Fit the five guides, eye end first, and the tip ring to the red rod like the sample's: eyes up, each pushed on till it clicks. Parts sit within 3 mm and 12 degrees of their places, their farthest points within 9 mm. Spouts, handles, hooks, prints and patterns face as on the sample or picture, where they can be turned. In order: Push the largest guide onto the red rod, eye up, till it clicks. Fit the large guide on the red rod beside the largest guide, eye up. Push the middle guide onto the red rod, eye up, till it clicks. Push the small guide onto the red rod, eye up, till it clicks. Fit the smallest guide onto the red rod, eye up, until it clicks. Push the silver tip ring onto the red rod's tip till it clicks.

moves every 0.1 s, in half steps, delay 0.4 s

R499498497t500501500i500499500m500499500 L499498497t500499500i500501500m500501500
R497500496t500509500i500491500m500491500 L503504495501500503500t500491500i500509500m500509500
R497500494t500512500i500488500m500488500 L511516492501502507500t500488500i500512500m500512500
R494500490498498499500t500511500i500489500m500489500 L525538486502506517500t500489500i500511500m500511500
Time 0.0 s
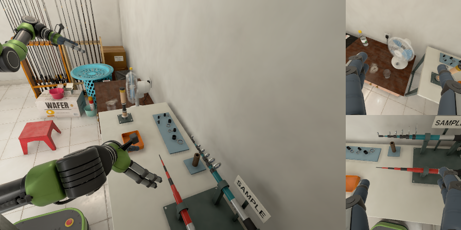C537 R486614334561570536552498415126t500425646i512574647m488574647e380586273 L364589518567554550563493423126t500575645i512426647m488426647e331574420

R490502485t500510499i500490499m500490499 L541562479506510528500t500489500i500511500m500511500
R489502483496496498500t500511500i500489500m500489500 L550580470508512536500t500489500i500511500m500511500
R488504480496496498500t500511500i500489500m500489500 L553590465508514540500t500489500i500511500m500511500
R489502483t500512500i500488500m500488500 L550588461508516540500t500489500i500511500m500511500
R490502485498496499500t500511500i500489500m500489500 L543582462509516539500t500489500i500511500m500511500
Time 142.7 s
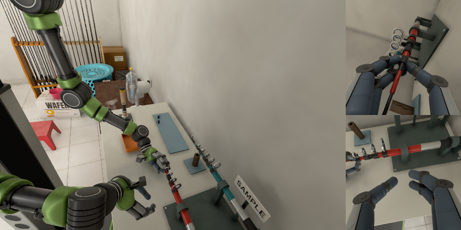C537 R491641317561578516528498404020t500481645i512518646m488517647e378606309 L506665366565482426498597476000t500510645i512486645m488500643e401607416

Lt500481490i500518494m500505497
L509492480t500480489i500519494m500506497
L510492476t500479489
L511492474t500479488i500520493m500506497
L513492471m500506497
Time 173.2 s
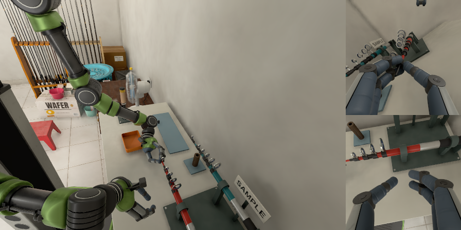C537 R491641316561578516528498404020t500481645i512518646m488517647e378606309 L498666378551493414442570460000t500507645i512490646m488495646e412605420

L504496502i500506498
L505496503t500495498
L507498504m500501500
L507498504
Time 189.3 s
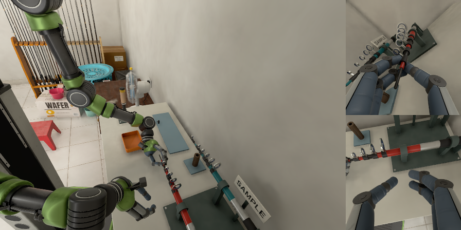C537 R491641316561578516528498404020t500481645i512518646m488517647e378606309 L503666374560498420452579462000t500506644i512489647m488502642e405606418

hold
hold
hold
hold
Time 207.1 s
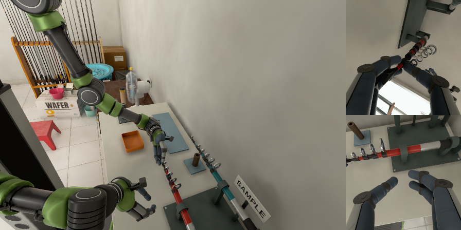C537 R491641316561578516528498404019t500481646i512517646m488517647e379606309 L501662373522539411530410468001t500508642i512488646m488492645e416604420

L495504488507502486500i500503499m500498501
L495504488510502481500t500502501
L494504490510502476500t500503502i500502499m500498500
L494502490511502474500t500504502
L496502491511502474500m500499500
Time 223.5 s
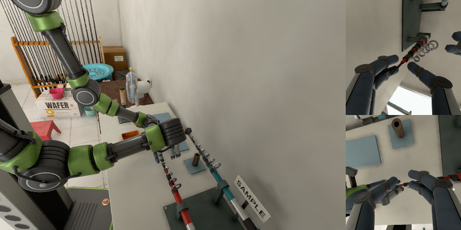C537 R512642373522596519531511406019t500481646i512517646m488517646e424600317 L498663378531542415507410458016t500516645i512483647m488484646e410605420

R484494496530486460500 L483498523519500451500
R484494496530486460500 L484498521521500452500
R484494496530486460500 L485498519520500454500
R484494496530486460500 L485500524521500461500
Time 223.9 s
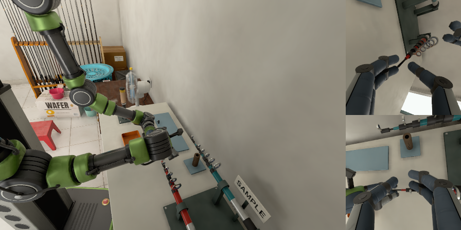C537 R510640373539584536543518411019t500481646i512517646m488517646e413604312 L496663383542542419486415449016t500517645i512484647m488484646e406606420

R487494495529486459500 L489498530520498470500
R486494497529484459500 L491498543521492491500
R486494497529484459500 L492500553519486510500
R486494497530484460500 L494500562518482525500
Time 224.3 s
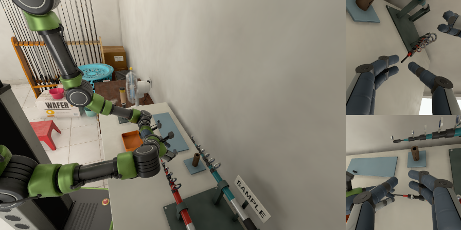C537 R508639372553567553554522419019t500481646i512517646m488517646e404606309 L494662387552538424465428440017t500518645i512484647m488484646e402606420

R486494497530486460500 L495500565518480534500
R488494496530486461500 L497500569519478537500
R490494497529486463500 L497500569518478539500
R490494497523488469500 L498500572520478540500
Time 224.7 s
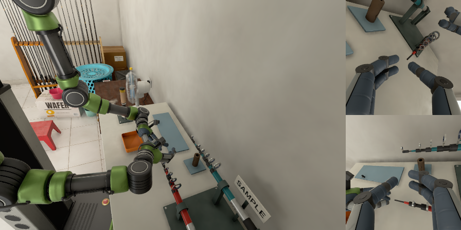C537 R506638372560544566565521427019t500481646i512517646m488517646e400607308 L493662393559540430460439432017t500518645i512484647m488484646e397607419

R492496498518492475500 L498500572520478540500
L497500571520478540500
L497500569518478539500
L497500569519478537500
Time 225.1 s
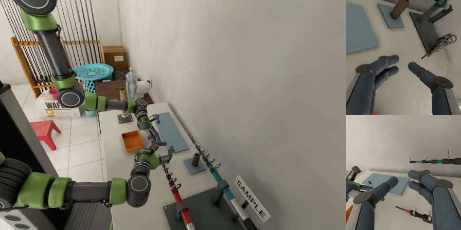C537 R504636372561519577575517436019t500481646i512517646m488517646e401607307 L492663404556558441480440422017t500518645i512484647m488484646e393607417

L499500570519478537500
L499500570521478538500
L499500570520478540500
L499500570520478540500
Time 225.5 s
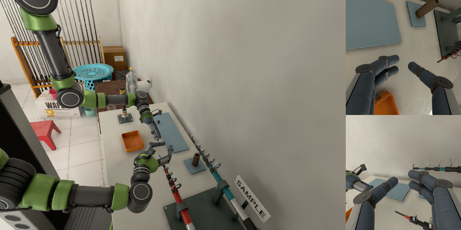C537 R504636372560507580579513440019t500481646i512517646m488517646e403606307 L492664416547575454503447415017t500518645i512484647m488484646e392607417

R498498499 L499502570520478540500
L501502571520478540500
L499502570520478540500
L499500570520478540500
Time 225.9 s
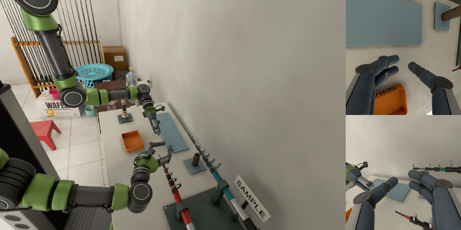C537 R504636372560507580579513440019t500481646i512517646m488517646e403606307 L492665427535588468523459412017t500518645i512484647m488484646e395607419

L499502570520478540500
L499502570518478539500
L501504571518478539500
L501504571521478538500
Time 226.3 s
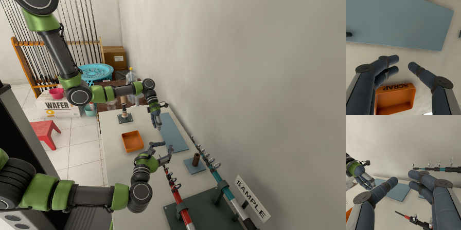C537 R504636372560507580579513440019t500481646i512517646m488517646e403606307 L492665439517597481541475412017t500518645i512484647m488484646e401606422

L499504570521480538500
L499508561518482534500
L498514551515484528500
L498518533510490519500
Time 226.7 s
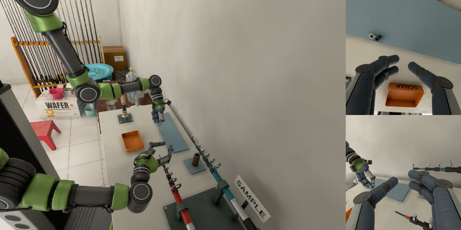C537 R504636372560507580579513440019t500481646i512517646m488517646e403606307 L492666450497600492555494417017t500518645i512484647m488484646e409605427

L499518520505494512500
L498512508
hold
L498502499
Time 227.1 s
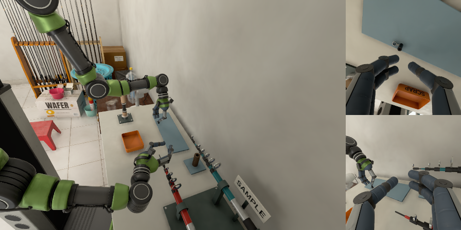C537 R504636372560507580579513440019t500481646i512517646m488517646e403606307 L491668461478598500563514423017t500518645i512484647m488484646e418602432

hold
hold
hold
hold
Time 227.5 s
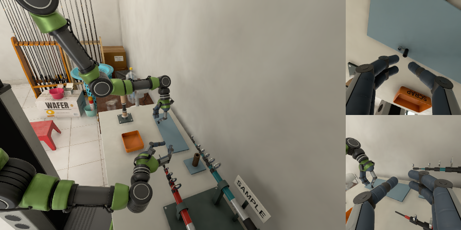C537 R504636372560507580579513440019t500481646i512517646m488517646e403606307 L491670464473596501564519425017t500518645i512484647m488484646e421601433

hold
hold
L499496497
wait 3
L498502499
L498506499
L497514501503500499500
L497520501
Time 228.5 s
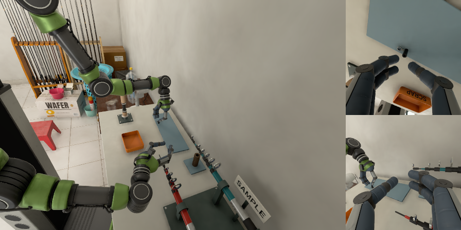C537 R504636372560507580579513440019t500481646i512517646m488517646e403606307 L491670463473596502564519425017t500518645i512484647m488484646e421601433

L497524501
L497524501t500497500i500505499m500503500
L499520502t500496500i500506499
L497516501i500506500m500504501
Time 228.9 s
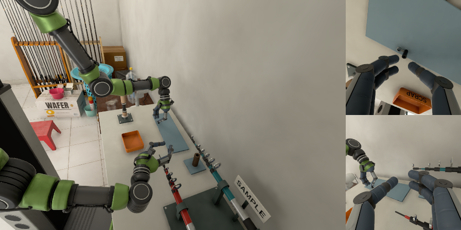C537 R504636372560507580579513440019t500481646i512517646m488517646e403606307 L491672464474596502564519425017t500518645i512484647m488484646e421601433

Lt500496500i500505500m500504500
L498502499500502500500t500496500i500505500m500504500
Lt500496500i500505500m500505500
Lt500501500i500501500m500505500
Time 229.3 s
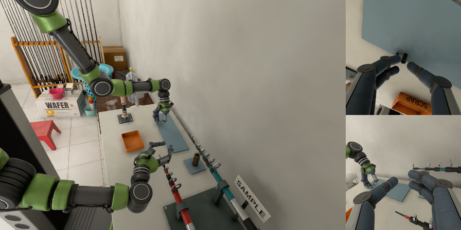C537 R504636372560507580579513440019t500481646i512517646m488517646e403606307 L491676464474596503564519425011t500515645i512488646m488486646e421601434

Lm500505500
Lt500499500i500503499m500501500
Lt500494498i500505498m500501499
Lt500492498i500506498m500502499
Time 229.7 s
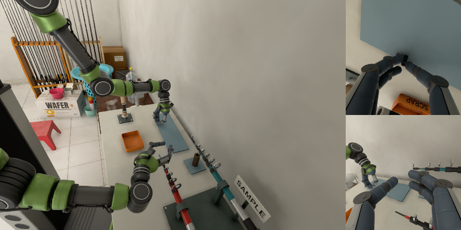C537 R504636372560507580579513440019t500481646i512517646m488517646e403606307 L491676464474596503563519425004t500512646i512491647m488491647e422600434

hold
Lt500495498i500506498
Li500507497
hold
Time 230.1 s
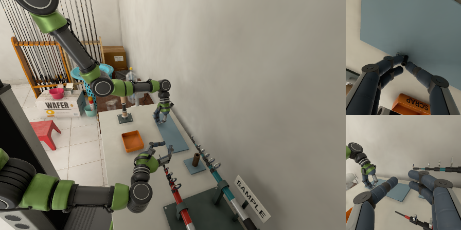C537 R504636372560507580579513440019t500481646i512517646m488517646e403606307 L491677464473596503563519425002t500511645i512492647m488494646e422600434

hold
R493498501499498502500 L498490499
R484496505495494504500 L496478498
R470494509489490508500 L497464494502506496500
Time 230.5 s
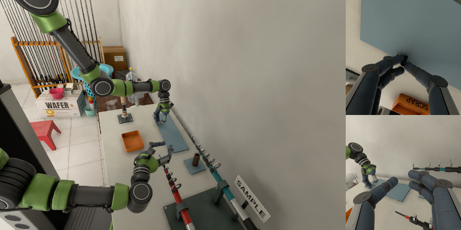C537 R504636372560507580579513440019t500481646i512517646m488517646e403606307 L491676464474596503563519425000t500510645i512491647m488496646e422600434

R457490513484486512500 L497456489504512493500
R448488518480482517500 L497458480508524489500
R441486521478480520500 L494464472511532483500
R440486520476480519500 L493474467512540482500
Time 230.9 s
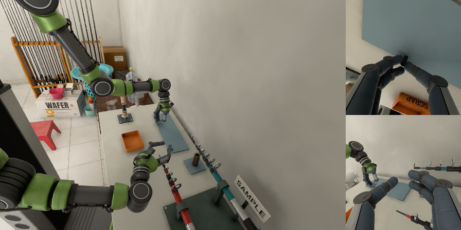C537 R503636373559509581579514441019t500481646i512517646m488517646e402606307 L491675464473596503563519425000t500510645i512491647m488496645e421600434

R439486522476480519500 L494478465513542480500
R439488522476480519500 L494480465513544480500
R442490524478480520500 L494480465514546478500
R453494525480482517500 L494482465514546478500
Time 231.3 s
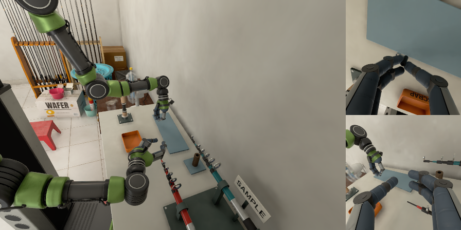C537 R494634376549523584583515447019t500481646i512517646m488517646e398607307 L491669461481598510554519418000t500510645i512491647m488496645e417602430

R465498527484486512500 L494482465513546480500
R480502525491492509500 L494482465513544480500
R491504520 L493482467513544480500
R498502512 L493482467513544480500
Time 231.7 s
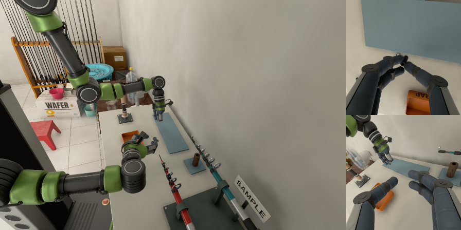C537 R485633380537538585587518454019t500481646i512517646m488517646e395607307 L491666456496598520535520409000t500510645i512491647m488496645e409605425

L493482467513546480500
L493482467513546480500
L493482467513546480500
L493482467513546480500
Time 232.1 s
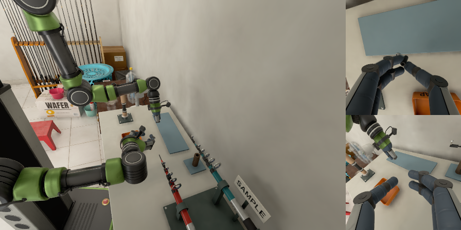C537 R482634384531545584588520457019t500481646i512517646m488517646e396607307 L490663451513596526514524404000t500510645i512491647m488496645e402606421

L493482467513546480500
L495482468513546480500
L494484469512544482500
L492484468514544482500
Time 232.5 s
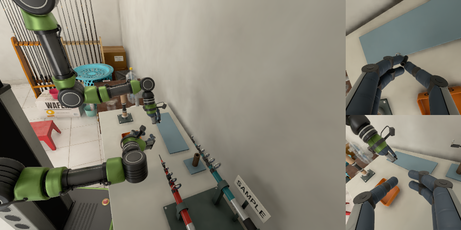C537 R482634384531545584588520457019t500481646i512517646m488517646e397607308 L490660446530591527493531405000t500510645i512491647m488496645e394607418

L494482469514546482500
L492482468514546482500
L494482469512546482500t500497499i500508497
L494484469512546482500
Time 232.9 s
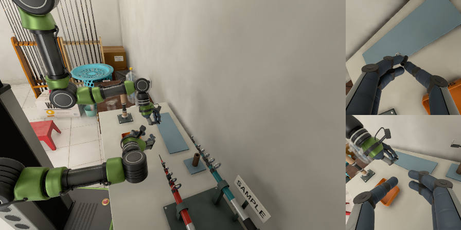C537 R482634384531545584588520457019t500481646i512517646m488517646e397607308 L489657441546585524473539412000t500510645i512491647m488496645e387607415

L495482468512546482500
L494482469512546482500
L494482469514546482500
L495484470514546482500
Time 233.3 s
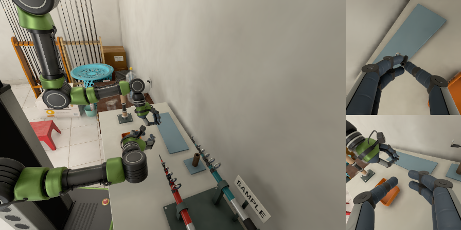C537 R482634384531545584588520457019t500481646i512517646m488517646e397607308 L489655436560579516457549424000t500510645i512491647m488496645e382607413

L495484470514546482500
L495482470512546482500
L495482470512546482500
L495482470514546482500
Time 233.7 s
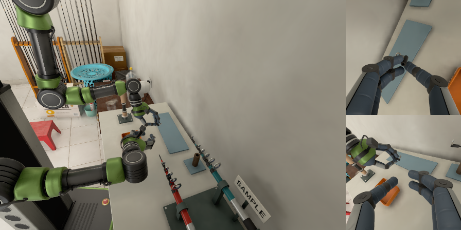C537 R482634384531545584588520457019t500481646i512517646m488517646e397607308 L488652431570571505445559441000t500510645i512491647m488496645e378606412

L495482470513546484500
L495482470513546484500
L495482470513546484500
L497484471513548484500
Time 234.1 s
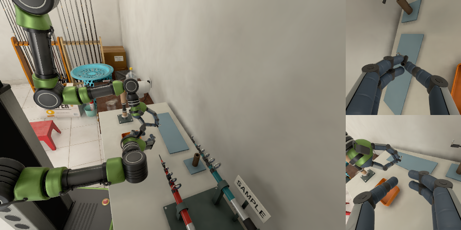C537 R482634384531545584588520457019t500481646i512517646m488517646e397607308 L488649426576564491438568460000t500510645i512491647m488496645e375606411

L497482471513548484500
L497482471513548484500
L497482471513546484500
L498482470513546484500
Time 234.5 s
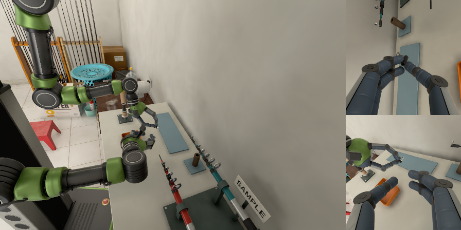C537 R482634384531545584588520457019t500481646i512517646m488517646e397607308 L488646421577558476437576482000t500510645i512492647m488496645e374605411

L498482470513546484500
L498482470513546484500
L497482471515546485500
L497482471515546485500
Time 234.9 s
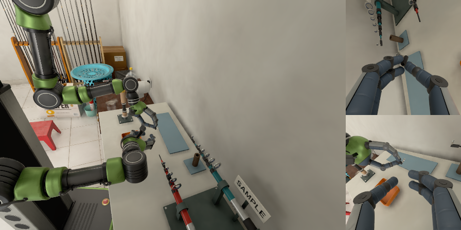C537 R482634384531545584588520457019t500481646i512517646m488517646e397607308 L488644416574554460442581503000t500510645i512492647m488496645e375606411

L498480470515548485500
L498480470513548484500
L498480470512548486500
L498482470512546486500
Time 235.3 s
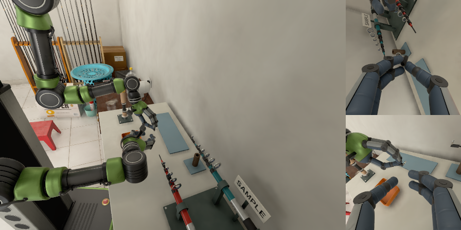C537 R482634384531545584588520457019t500481646i512517646m488517646e397607308 L487641411566552446452585523000t500510645i512492647m488496645e376606412

L498482470514546487500
L499482468514546487500
L498480470514546487500
L500480470514546487500
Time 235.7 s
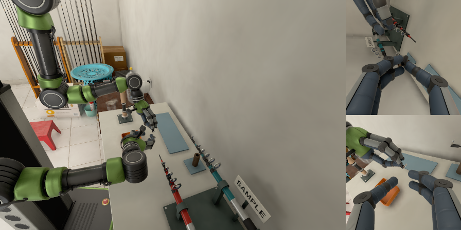C537 R482634384531545584588520457019t500481646i512517646m488517646e397607308 L487638405554551434468586540000t500510645i512492647m488496645e379606413

L500482470514544487500
L500484475510536490500
L499488481508526493500
L497492489505516496500
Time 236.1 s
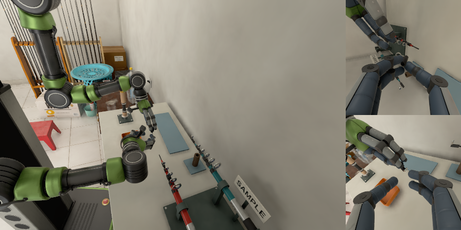C537 R482634384531545584588520457019t500481646i512517646m488517646e397607308 L487635400540553425486584552000t500510645i512492647m488496645e383607415

hold
hold
hold
hold
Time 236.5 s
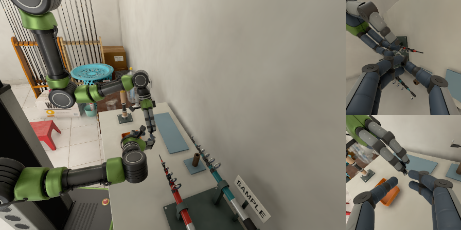C537 R482634384531545584588520457019t500481646i512517646m488517646e397607308 L487633397528556422501581559000t500510645i512492647m488496645e387607416

R501502503
R502504508
R506510514
R507512522502500501500
R509514525
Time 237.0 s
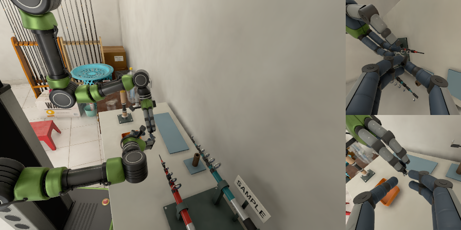C537 R482634384531545584588520457019t500481646i512517646m488517646e397607308 L486633396527556422503581559000t500510645i512492647m488496645e388607416

R508514527t500504500i500496500m500496500
R507510522t500505500i500495500
R503508515t500505500m500495500
R502504508t500505500i500495500m500495500
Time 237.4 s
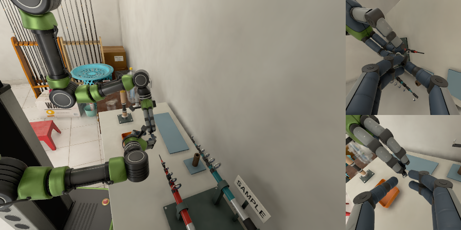C537 R483635387531544584588520457019t500481646i512517646m488517646e398607308 L486633396527556422503581559000t500510645i512492647m488496645e388607416

Rt500505500i500495500m500495500
Rt500505500i500495500m500495500
Rt500505500i500498500m500495500
Rt500500499i500500499m500495500
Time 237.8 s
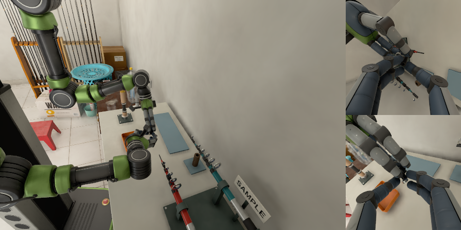C537 R484637390531544584588521457010t500486646i512513646m488513646e401607309 L486633396527556422503581559000t500510645i512492647m488496645e388607416

Rt500503499i500497499m500499500
Rt500505498i500494498m500498499
Rt500507497m500499498
Ri500494498m500498499
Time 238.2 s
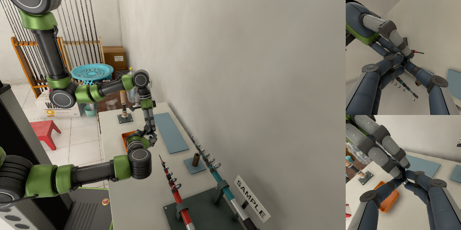C537 R485638390531544584588521457002t500490646i512511647m488507647e401606309 L486633396527556422503581559000t500510645i512492647m488496645e388607416

Ri500493498m500499499
Rt500505499
Rt500504499
hold
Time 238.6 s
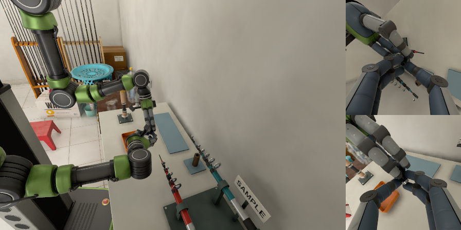C537 R485638390531544584588521457000t500491645i512511647m488505645e401606309 L486633396527556422503581559000t500510645i512492647m488496645e388607416

hold
Lt500497499i500506498
Lt500499500i500502499
Lt500501500i500499500m500499500
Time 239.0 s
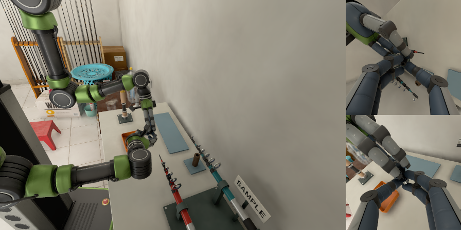C537 R485638390531544584588521457000t500491646i512511647m488504645e401606309 L486633396527556422503581559000t500510645i512492647m488496645e388607416

Lt500502500i500498500m500497500
Lt500504500i500497500m500496500
Lt500504499i500496499m500495500
Lt500506500i500494499m500492501
Lt500503500m500492501
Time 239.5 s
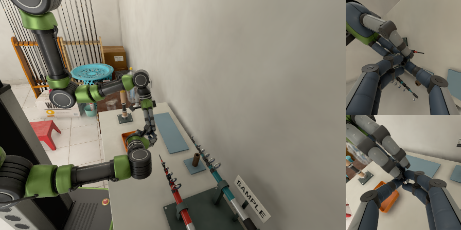C537 R485638390531544584588521457000t500491646i512511647m488504645e401606309 L486633396527556422503581559001t500511645i512490648m488496645e388607416

Li500497500
hold
hold
hold
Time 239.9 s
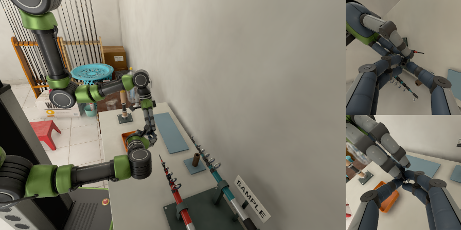C537 R485638390531544584588521457000t500491645i512511647m488504645e401606309 L486633396527556422503581559010t500516645i512487647m488490646e388607416

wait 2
Ri500492496
L497498501
L498496504
L494488511
L493482517
